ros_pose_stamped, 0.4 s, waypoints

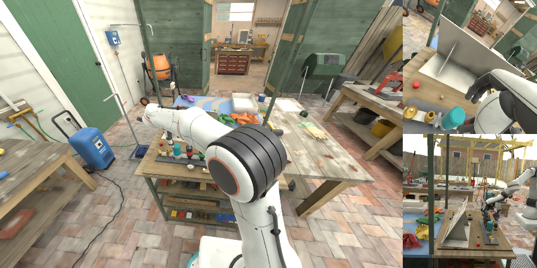R 595 379 174, 2 -1 -100, 96 -28 2, 64, tips 21 23 177, 34 107 178, 9 109 178, -14 57 86, -31 57 79. Base. Head 6 40. Camera 26 168 711, 76 9 -64, 11 -99 0
pose: {position: {x: 0.5952, y: 0.3787, z: 0.1742}, orientation: {x: 0.798, y: 0.602, z: 0.007, w: 0.010}}
gripper: {position: 0.0637}
thumb: {thumb_x: 0.0209, thumb_y: 0.0231, thumb_z: 0.1770}
index: {index_x: 0.0336, index_y: 0.1074, index_z: 0.1783}
middle: {middle_x: 0.0091, middle_y: 0.1089, middle_z: 0.1778}
ring: {ring_x: -0.0137, ring_y: 0.0574, ring_z: 0.0859}
little: {little_x: -0.0309, little_y: 0.0568, little_z: 0.0786}
base: {forward: 0.0000, left: 0.0000, turn_left: 0.000}
head: {pan: 0.112, tilt: 0.692}

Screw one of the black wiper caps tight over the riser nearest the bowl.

pose: {position: {x: 0.6086, y: 0.2768, z: 0.2116}, orientation: {x: 0.801, y: 0.599, z: 0.006, w: 0.010}}
gripper: {position: 0.0618}
thumb: {thumb_x: 0.0209, thumb_y: 0.0249, thumb_z: 0.1770}
index: {index_x: 0.0336, index_y: 0.1079, index_z: 0.1783}
middle: {middle_x: 0.0089, middle_y: 0.1086, middle_z: 0.1778}
ring: {ring_x: -0.0139, ring_y: 0.0576, ring_z: 0.0930}
little: {little_x: -0.0310, little_y: 0.0567, little_z: 0.0813}
